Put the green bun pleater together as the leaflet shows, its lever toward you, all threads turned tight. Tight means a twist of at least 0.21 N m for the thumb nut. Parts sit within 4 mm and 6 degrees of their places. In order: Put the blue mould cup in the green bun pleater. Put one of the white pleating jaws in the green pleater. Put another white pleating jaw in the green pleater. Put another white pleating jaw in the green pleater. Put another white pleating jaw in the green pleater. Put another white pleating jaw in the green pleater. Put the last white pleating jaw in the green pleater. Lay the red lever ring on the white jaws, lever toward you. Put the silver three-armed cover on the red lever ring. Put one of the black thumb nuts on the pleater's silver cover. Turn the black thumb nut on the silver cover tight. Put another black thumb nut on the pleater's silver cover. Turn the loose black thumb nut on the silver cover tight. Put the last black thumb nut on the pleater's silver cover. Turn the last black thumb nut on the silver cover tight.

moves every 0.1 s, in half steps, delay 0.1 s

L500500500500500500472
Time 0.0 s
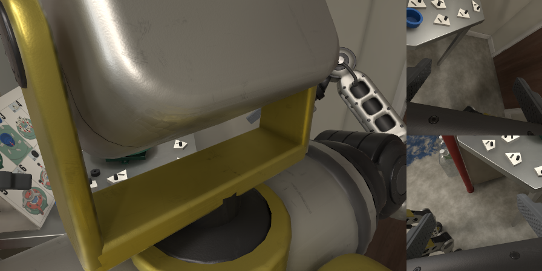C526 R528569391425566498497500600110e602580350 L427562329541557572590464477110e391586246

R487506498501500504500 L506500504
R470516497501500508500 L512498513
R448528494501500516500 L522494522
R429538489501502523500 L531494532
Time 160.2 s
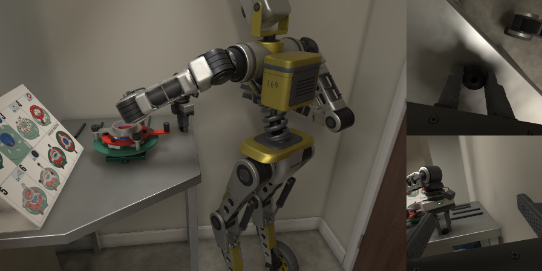C526 R543595557403475503504495600110e627603491 L477629522500600501559500420029e442579458

L480448490500482500500
L464442478500470500500
L454442473498466501500
L449446472498464501500
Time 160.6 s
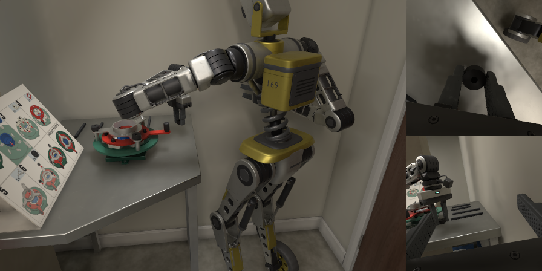C526 R543595557403475503504495600110e627603491 L472618520500600501570501428029e440573455

L447448471500464500500
L446450469500464500500
L445452467500464500500
L443454468498464501500
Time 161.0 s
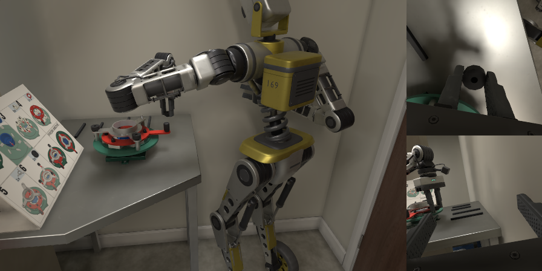C526 R543595557403475503504495600110e627603491 L461606513500600501587500450029e440564445

L441458466498464501500
L438464465498464501500
L437476466500464500500
L441492466500468500500
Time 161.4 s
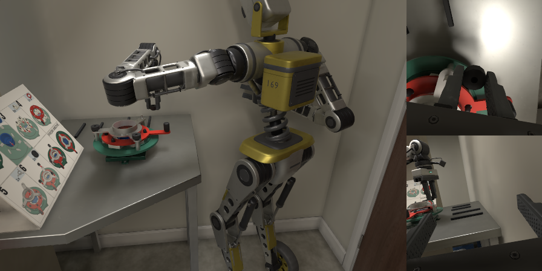C526 R543595557403475503504495600110e627603491 L448597506500600500597500476029e442555435

L461514477501476502500
L482530491499476503500
L496522499500446500500
L500508500500410500500
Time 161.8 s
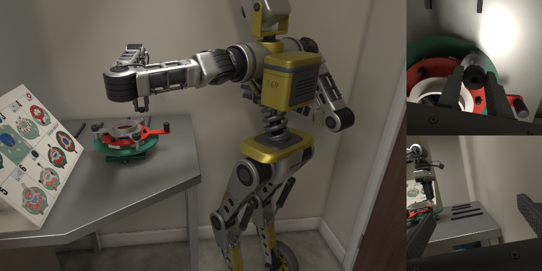C526 R543595557403475503504495600110e627603491 L439599501499600500600501498029e445551429

L499500498500394500500
L500500500500392500500
L500500500501392502500
L501500502501390502500
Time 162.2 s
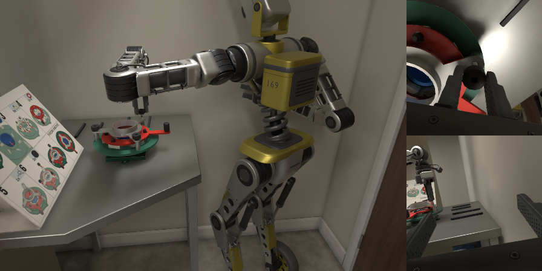C526 R543595557403475503504495600110e627603491 L438600501500600500575500566029e445551429

L500500500502390499500
L500500500502392499500
L500500500500390500500
L500500500500390500500
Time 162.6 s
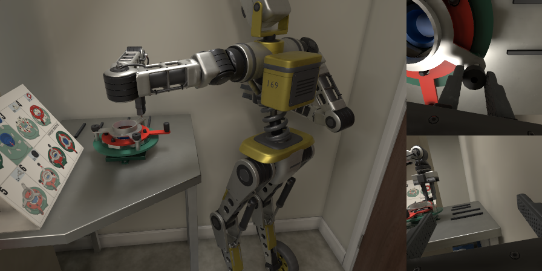C526 R543595557403475503504495600110e627603491 L438600501499600500503500600029e445551429

L500500500500390500500
L500500500500390500500
L500500500500392500500
L500500500500398500500
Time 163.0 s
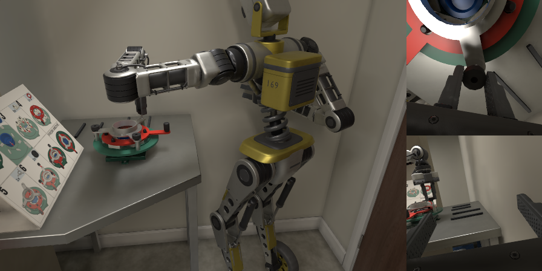C526 R543595557403475503504495600110e627603491 L439600501499600500428500569029e445552429

L500500500500436500500
L500500500500478500500
hold
hold
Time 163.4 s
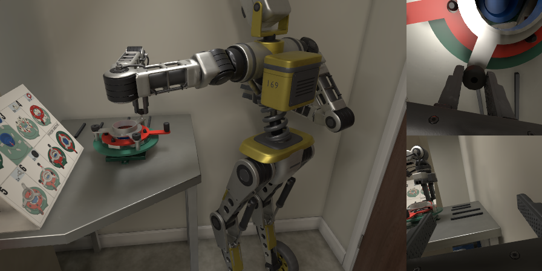C526 R543595557403475503504495600110e627603491 L438600501500600499404500527029e445552430

L499504503502500499500
L497508505
L497510503
L498510501
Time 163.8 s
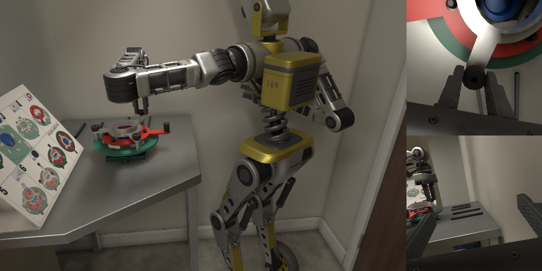C526 R543595557403475503504495600110e627603491 L438601501500600500404500527029e445552430

L498512501
L500512500
L500510500
L500510500
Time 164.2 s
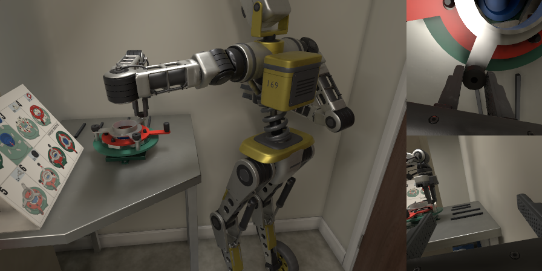C526 R543595557403475503504495600110e627603491 L438604501500600500404500527029e445553430

hold
hold
hold
L500504500500546500500
L500504500500592500500
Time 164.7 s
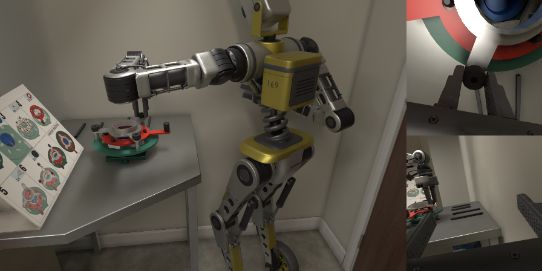C526 R543595557403475503504495600110e627603491 L438604501500600500404500527029e445553430

L500504500500608500500
L500504500500610500500
L500504500500610500500
L500504500500610500500
